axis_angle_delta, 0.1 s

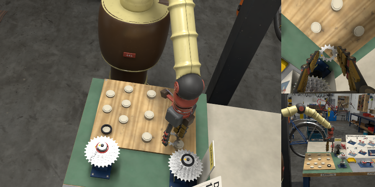R 720 208 84, 0 1 -100, -72 69 0, 58. Base. Camera 1315 48 1023, -64 2 -77, -8 99 10

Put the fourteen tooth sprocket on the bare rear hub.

position: 2.2 -5.0 3.6; rotation: 0.00 0.00 -1.00 12.1; gripper: 5.0
base: 0.0 0.0 0.0
